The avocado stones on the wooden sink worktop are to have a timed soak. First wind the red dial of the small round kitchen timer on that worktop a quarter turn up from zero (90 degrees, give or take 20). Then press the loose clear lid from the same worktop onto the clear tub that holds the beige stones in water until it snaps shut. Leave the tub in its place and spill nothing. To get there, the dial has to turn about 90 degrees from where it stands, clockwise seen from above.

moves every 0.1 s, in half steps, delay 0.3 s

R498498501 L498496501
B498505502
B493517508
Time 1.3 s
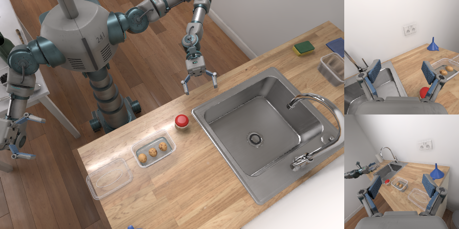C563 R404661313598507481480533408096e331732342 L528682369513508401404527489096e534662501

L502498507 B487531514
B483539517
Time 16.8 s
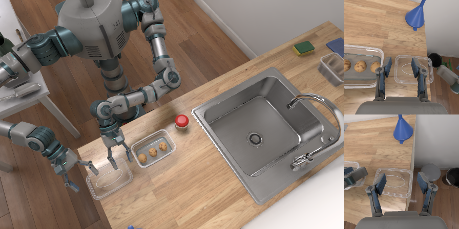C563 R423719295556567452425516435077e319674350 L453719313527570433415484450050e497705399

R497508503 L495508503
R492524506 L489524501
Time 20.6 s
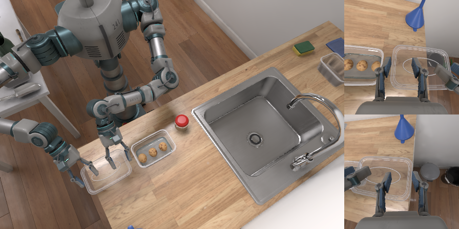C563 R427715299554568451424514436052e322672347 L455715314529570435415487448052e498704398

R570500548 L547498533
R568500547 L545498533
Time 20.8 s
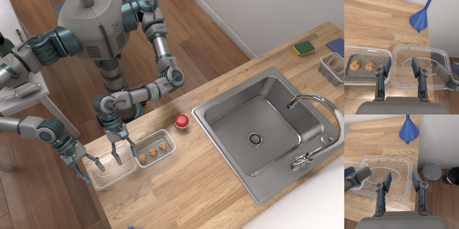C563 R432715302554569451424514436052e324672346 L460715317528570435415486449052e501705400

R569500545 L545498533497502503500
R570500546 L547498533
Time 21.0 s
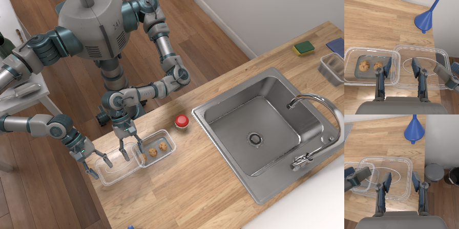C563 R439716305554569451424514436052e330671342 L466715321528570435415486449052e508706403

R570500548e561496475 L547498533
R568500547e564496476 L546498535
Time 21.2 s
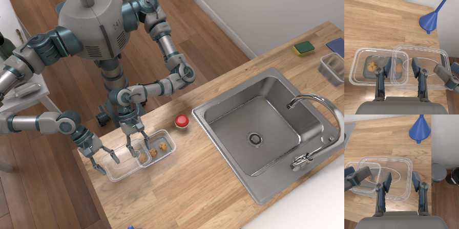C563 R446716310554569451424514436052e338671338 L474716325529570435415486448052e516708408

R565498544501494496500e562500479 L541498532
R561498543e559500483 L538498529
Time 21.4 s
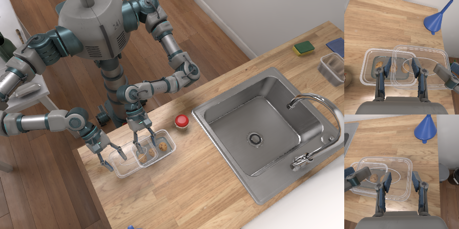C563 R453717314554569451424514436052e345670335 L480716329529570435415486448052e521709412

R552498537 L529498522
R545498533 L522496518
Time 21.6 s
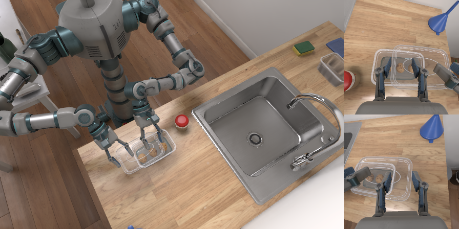C563 R457717316554569451424514436052e348670334 L485716332528570434415486448052e524710415

R536498528 L513496514
R527498522 L504496509
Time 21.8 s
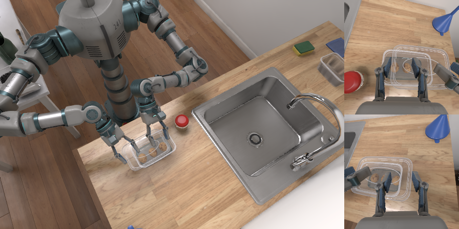C563 R462717320554568451425513436052e354669332 L490717335529570435416486448052e528711419

R518496517 L495496503
R513496514
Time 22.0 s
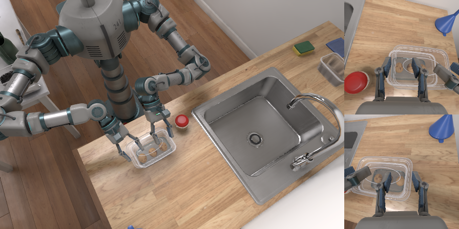C563 R466718322554568451425513436052e360670331 L494717337529570435415486448052e532711423

hold
hold
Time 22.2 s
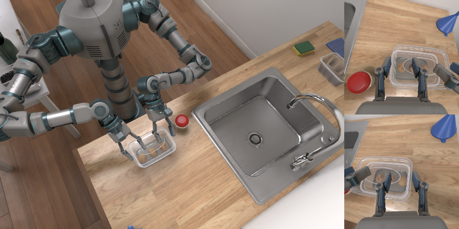C563 R467718323554568451425513436052e361670331 L495717338529570435415486448052e532711423

R513502514 L489500501
R514508516 L491508502
R514516516 L491518502
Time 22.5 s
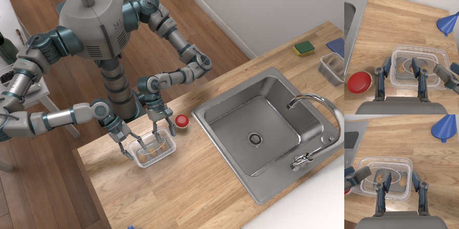C563 R467718323554568451425513436052e361670331 L495717338529570435416486448052e533711424

R514522516 L491524502
R512522516 L489520501
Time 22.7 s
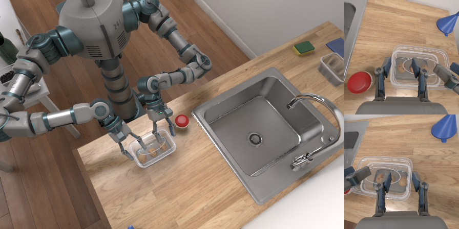C563 R467718323554568451425513436052e361670331 L495717338529570435416486448052e533711424

R511518513 L488514499
R511512511 L488510499
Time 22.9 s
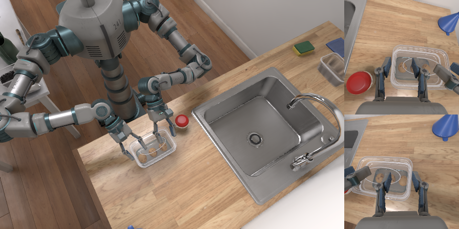C563 R468720323554568451425513436052e362671330 L495720339529570435416486448052e533712425

R511508511e511502499 L488508499
R511508513e504506499 L488508499
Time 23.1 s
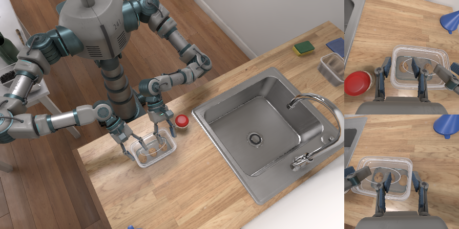C563 R468723324554568451425513436052e362673330 L496723339529570435416486448052e533714426

R511508513e506510500 L488508499e493510504
R510512511 L488510497
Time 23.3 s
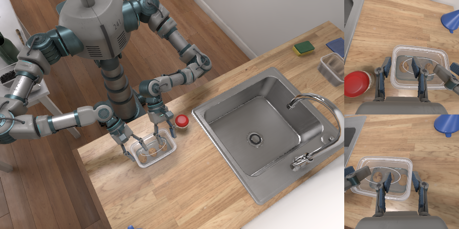C563 R468725324554568451425514436052e363675330 L496724339529570435416486448052e533715427

R511516511 L488514499
R511514511 L488512497
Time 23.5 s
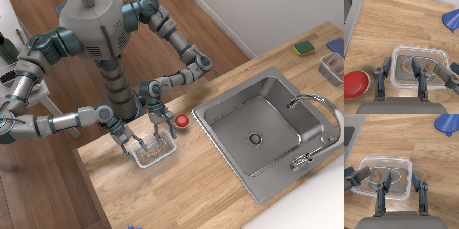C563 R468726324554568451425513436052e363674330 L496725339529570435416486448052e533715428

R511516511 L488514497
R511516511 L488512497
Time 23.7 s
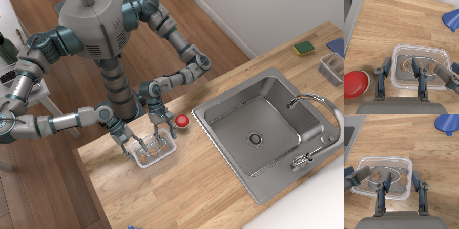C563 R468727324554568450425513436052e363675330 L496727339529570434416486448052e533716428

L488512497501504502497
hold
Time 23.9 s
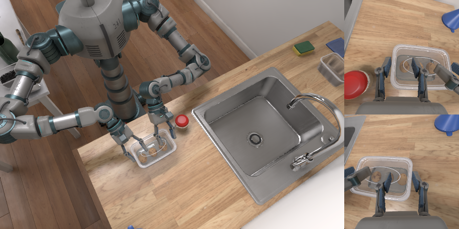C563 R468727324555567450425514436052e363675330 L495727339529569434416485448052e533717428

hold
hold
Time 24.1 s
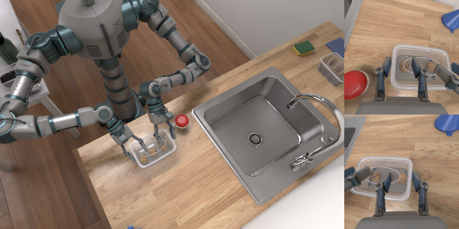C563 R468727324555567450425514436052e363676330 L495727339529569433416485448052e533717428

hold
R506506508506496500527 L494504500503504503528
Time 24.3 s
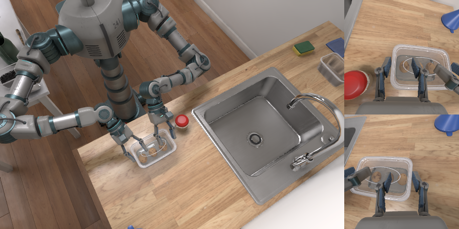C563 R468727324555567450425514436052e363676330 L495727339529569433416485448052e533717429

R502496507 L497494503
R496478507 L502474509
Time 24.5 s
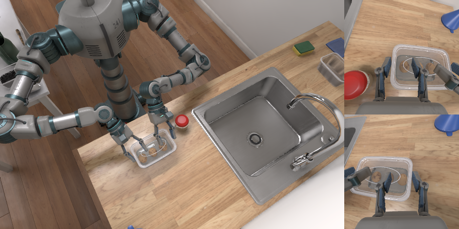C563 R468727324555567450425514436052e363676330 L495727339529569433416485448052e533717429

R486452507 L505450518
R476436512e476464506 L502436530
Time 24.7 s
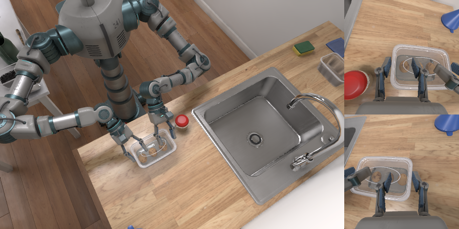C563 R468727324556567451425515436052e362676330 L495727339528569433415484449056e533717429

R469430514e471458509 L504432538e509484498
R462432517 L507432543e515474500
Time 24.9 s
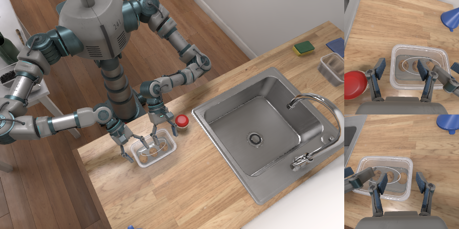C563 R468726324556568453426516435079e361675331 L495725339527570434415485449081e534716428

R458436516 L508436546
R459442514 L507442541e520464503
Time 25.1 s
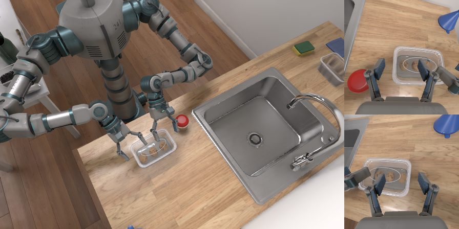C563 R465719325556568453426516435080e358671331 L496719342526570434415484450080e535713428

R463448513 L507450537e527454507
R473460509 L506460531e528448510
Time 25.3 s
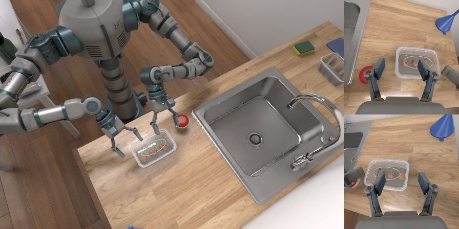C563 R461712326556568453426516435080e354667332 L496712346526570434415484450080e536711428

R481472507 L506472522e524454511
R492482506 L505484514e514472508
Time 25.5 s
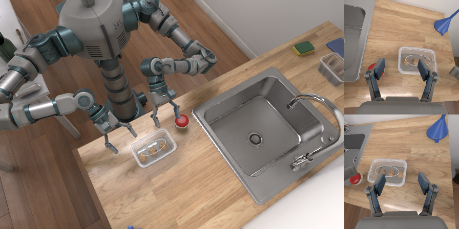C563 R457706328556568453426516435080e349664334 L497705351526570433415484450080e539707428

R499494504
L499496502
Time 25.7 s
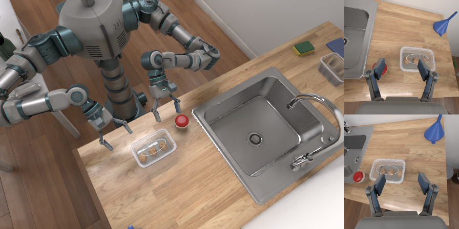C563 R453701329556568453426516435080e345663336 L498701354527570433415485450080e542701429

hold
hold
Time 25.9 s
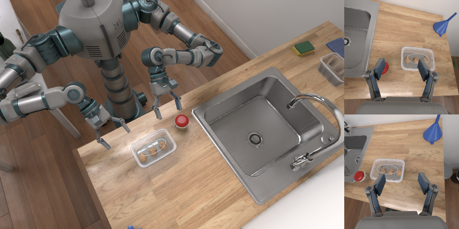C563 R452699329556568453426516435080e344662336 L498700356527570434415485450080e544697430

hold
hold
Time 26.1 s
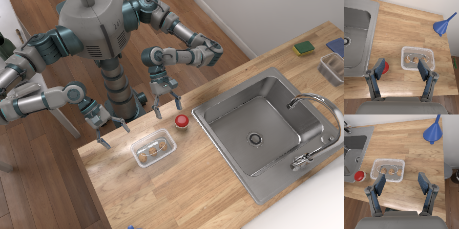C563 R452699329556568453426516435080e344662336 L498699356527570434415485450080e544697430

hold
hold
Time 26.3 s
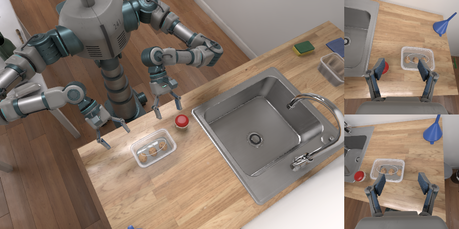C563 R452700329556568453426516435080e344662336 L498699355527570434415485450080e544697430

hold
hold
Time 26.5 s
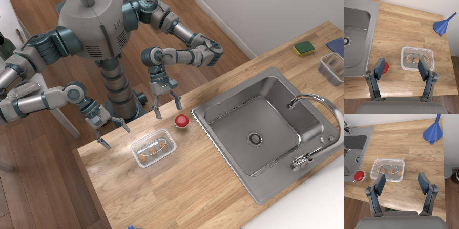C563 R452699329556568453426516435080e344662336 L498699355527570434415485450080e543697430

hold
hold
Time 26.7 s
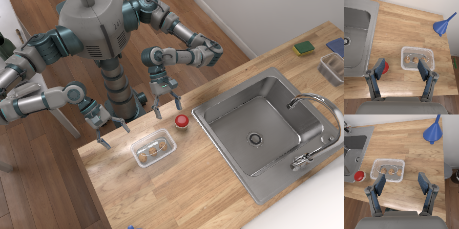C563 R452700329556568453426516435080e344662336 L498699355527570434415485450080e543697430

hold
hold
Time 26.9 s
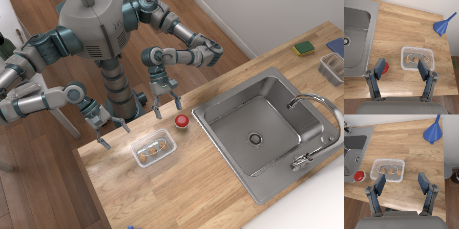C563 R452700329556568453426516435080e344662336 L498699355527570434415485450080e543697430

done
